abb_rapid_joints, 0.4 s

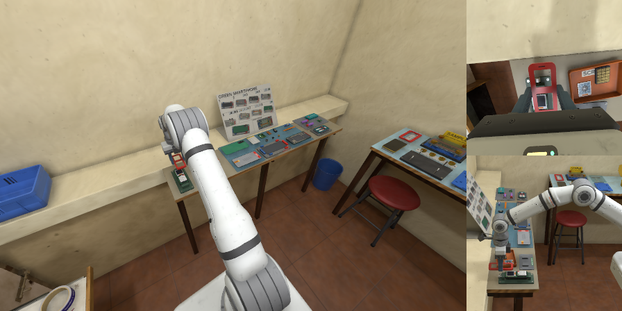R joints 4 53 68 0 60 -1, 738 -49 74, 0 0 -100, -6 -100 0, 49. Torso joints 484. Camera -5 103 712, 63 -42 -65, -55 -83 0
MoveAbsJ [4.1,52.9,67.6,0.0,59.5,-0.7], vmax, fine, tool0;
g_MoveTo 49.3;
Set_torso [483.9];

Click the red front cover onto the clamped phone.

MoveAbsJ [2.7,44.4,86.4,0.1,49.7,0.7], vmax, fine, tool0;
g_MoveTo 39.6;
